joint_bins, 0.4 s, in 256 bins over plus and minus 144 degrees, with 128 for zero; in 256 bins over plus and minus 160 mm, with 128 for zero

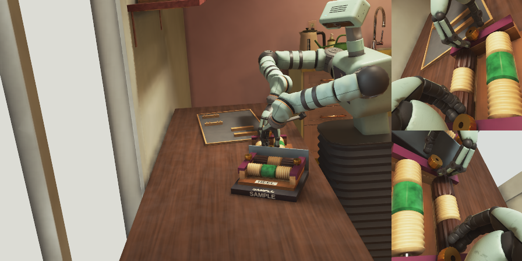R joints 103 27 -84 106 77 -72 88, 431 121 69, 0 -1 -100, 73 69 -1, 36, tips 13 15 105, 20 64 106, 6 64 105. L joints 86 98 -90 119 125 -42 -19, 443 288 68, -1 1 -100, -56 83 1, 37, tips 13 -15 104, 20 -64 106, 6 -63 105. Torso joints 211. Base. Camera 610 1730 625, 7 -95 -31, -100 -5 -8

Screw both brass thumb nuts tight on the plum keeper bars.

123 130 133 120 150 140 70 116 128 128 128 128 128 128 128 128 128 129 129 127 139 85 120 200 116 128 128 128 128 128 128 128 128 128 128 128 128 128
